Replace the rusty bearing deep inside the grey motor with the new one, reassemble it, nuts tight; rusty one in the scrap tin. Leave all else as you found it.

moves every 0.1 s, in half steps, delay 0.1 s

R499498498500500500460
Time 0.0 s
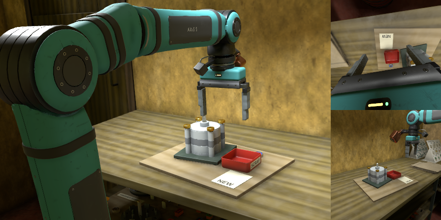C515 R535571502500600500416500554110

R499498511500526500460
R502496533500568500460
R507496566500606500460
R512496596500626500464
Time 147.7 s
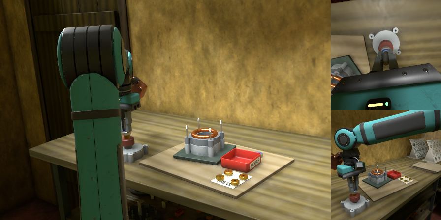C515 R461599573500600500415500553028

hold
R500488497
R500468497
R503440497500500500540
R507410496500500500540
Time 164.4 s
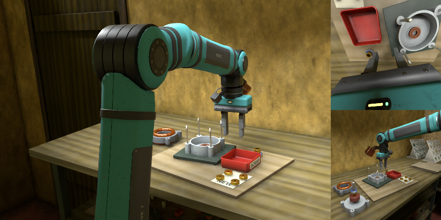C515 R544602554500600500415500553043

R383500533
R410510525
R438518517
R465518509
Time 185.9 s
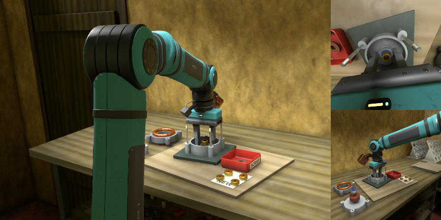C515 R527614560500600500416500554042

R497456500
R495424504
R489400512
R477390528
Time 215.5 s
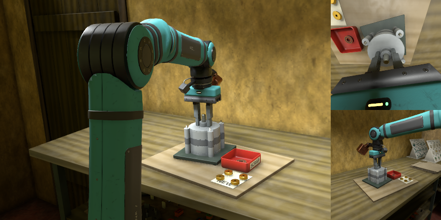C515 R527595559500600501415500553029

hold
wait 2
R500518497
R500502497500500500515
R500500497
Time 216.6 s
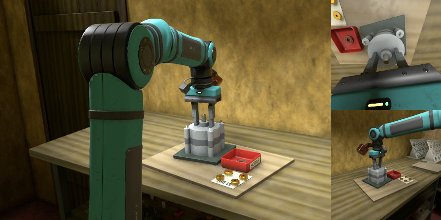C515 R527595559500600500415500553044

R506422479500506500500
R510408457500508500500
R521420421500510500500
R530450389500512500500
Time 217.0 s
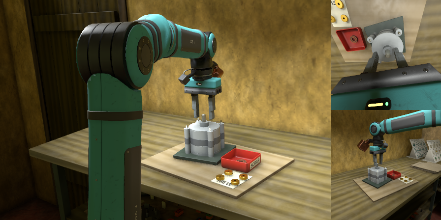C515 R528584556500600500417500556044

R539486368500512500500
R541512361500512500486
R538540364500510500500
R536562373500510500500
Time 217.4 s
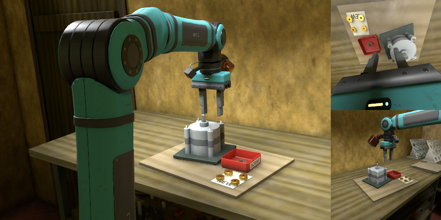C515 R533581539500600500420500561038

R530588392500510500500
R525608410499510498500
R516618436499510498500
R510616457499510498500
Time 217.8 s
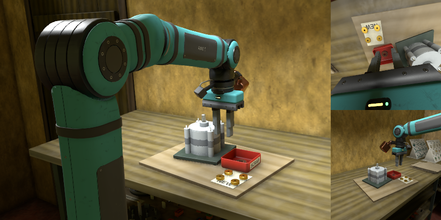C515 R538596519500600500424499565030

R506596476500512500500
R502572487500510500500
R500544494
R497524497
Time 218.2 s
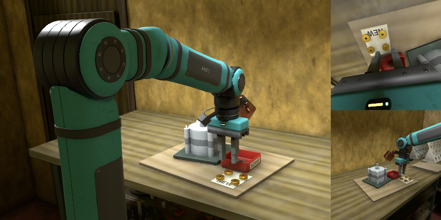C515 R540610515499600500428500569030

R499510498
hold
hold
hold
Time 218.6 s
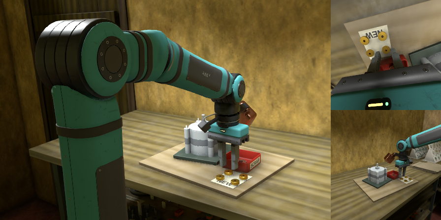C515 R539613515500600500429500570030

R499498498500502500500
hold
R499502498
R497510497
R496516495
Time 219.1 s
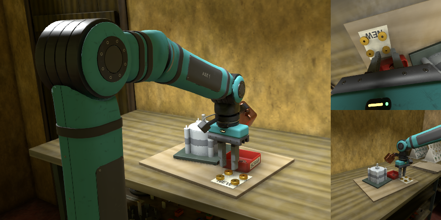C515 R539614515500600500429500571030

R497520497
R499520498
R499520498
R499516498
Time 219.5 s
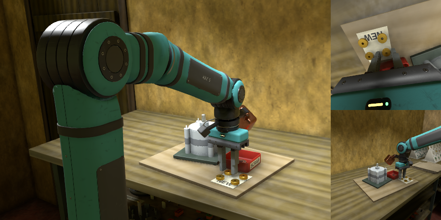C515 R539617515500600500429500571030

hold
hold
hold
hold
hold
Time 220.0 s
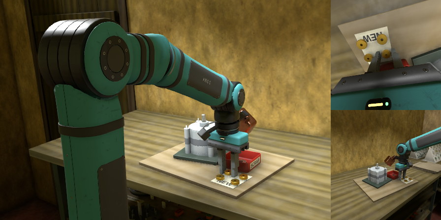C515 R539619515500600500429500571030

hold
hold
R497498500
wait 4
R499498498500500500470
hold
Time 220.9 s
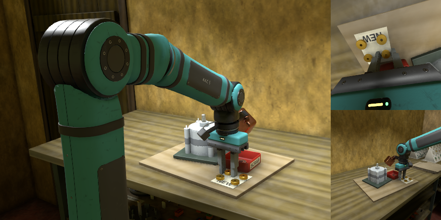C515 R539619515500600500429500571030

hold
hold
R500488500
R500468500
R500442503
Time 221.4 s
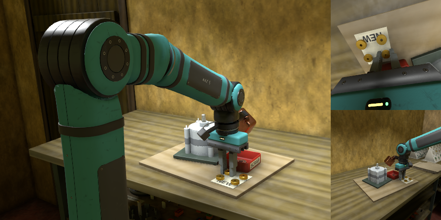C515 R539618515500600500429500571022

R500416506
R500404516502480499500
R500406521500444500500
R501414528500408500500
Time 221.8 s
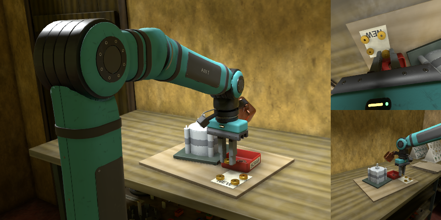C515 R539606517500600500426500567022

R500422537500382500500
R503430546500372500500
R502438554500366500500
R501448562500366500500
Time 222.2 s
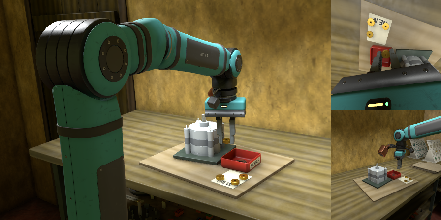C515 R539594523500600500401500511022

R501456568500364500500
R502462572500364500500
R503470574500364500500
R503476577498364501500
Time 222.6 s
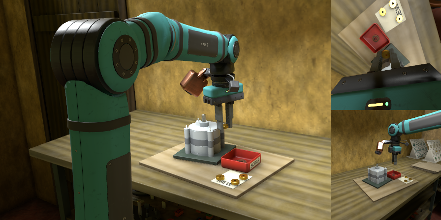C515 R540588532501600500415501448022

R503482580498364501500
R504488581500364500500
R503492582500364500500
R501496581500364500500
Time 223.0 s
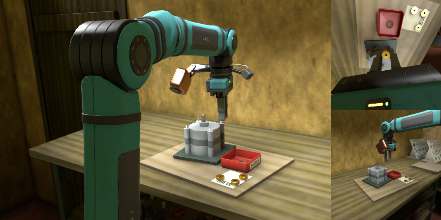C515 R541585547500600500482500402022

R503502580500364500500
R504510571500364500500
R502516557500364500500
R502518538500388500500
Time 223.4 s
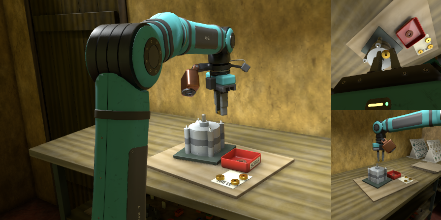C515 R541585558500600500546500411022

R499516520500428500500
R501510507
R500504500502488499500
hold
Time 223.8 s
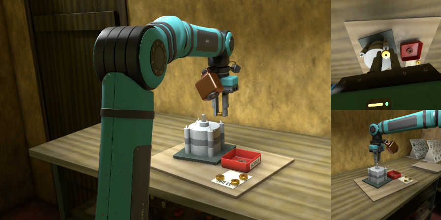C515 R541588563500600500583500444022

hold
hold
R500506500
R501512502
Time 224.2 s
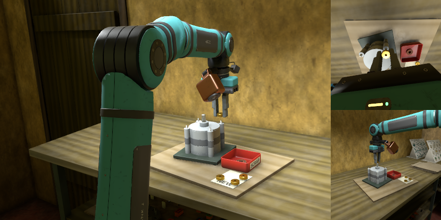C515 R541589563500600500583500445022

R501516502
R503516500
R502514499
R502514499
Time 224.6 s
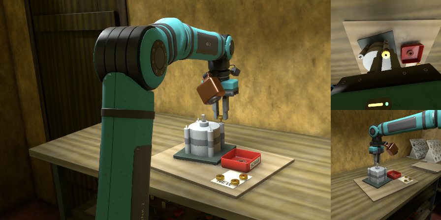C515 R541591563500600500583500445022

R499512498
R499510498
R499506498
hold
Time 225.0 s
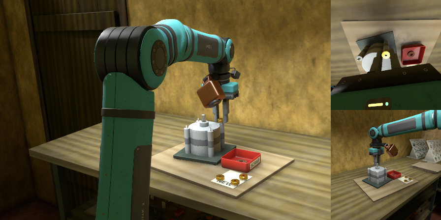C515 R542594563500600500583500445021

hold
R499502498500514500500
R499502498500536500500
R500502497500574500500
R500502497500610500500
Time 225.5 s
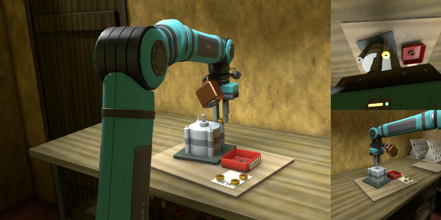C515 R542594563500600500577500436021

R499502496500634500500
R500502494500646500500
R500502494501650502500
R498502494501652502500
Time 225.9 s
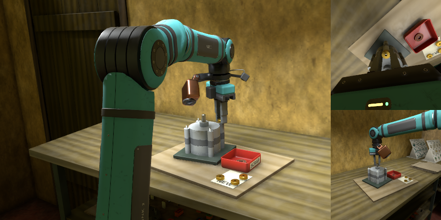C515 R542594563500600500527500404021

R498500494501652502500
R498500494500652500500
R498500494500652500500
R496500495500654500500
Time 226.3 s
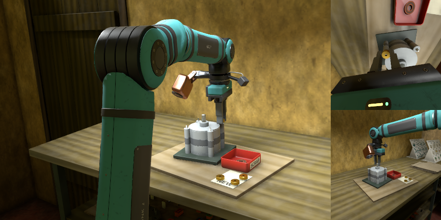C515 R542594563500600500438500421021

R495500494500654500500
R495500494500652500500
R496500495500650500500
R495500497500648500500
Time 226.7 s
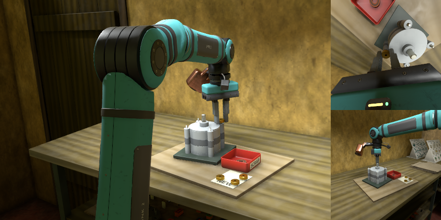C515 R541594563500600500400500493021

R495500497500648500500
R496500498500646500500
R496500498500648500500
R496500498500650500500
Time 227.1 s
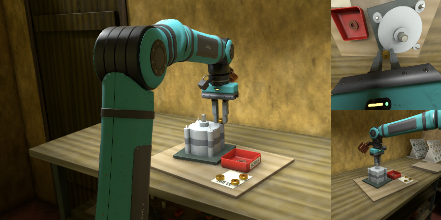C515 R541594563500600500426500567020

R497500500500652500500
R497500500500652500500
R497500500500652500500
R497500500500652500500
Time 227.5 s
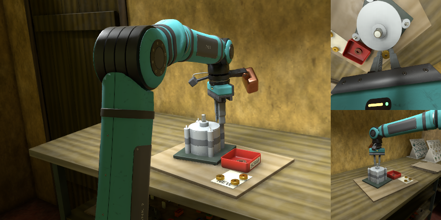C515 R541594563500600500489499599020

R497500500500652500500
R500500500498652501500
R500500500498652501500
R500500500498654501500
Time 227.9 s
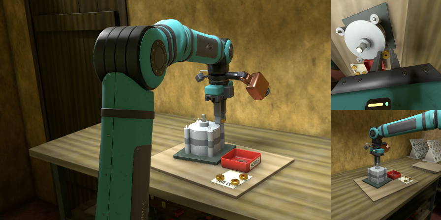C515 R541594564500600501574499568020

R500500497498654501500
R500500497500650500500
R500500497501614502500
R500498497501570502500
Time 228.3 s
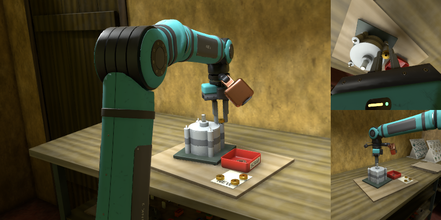C515 R541594564501600500600499501020

R497498497
hold
hold
hold
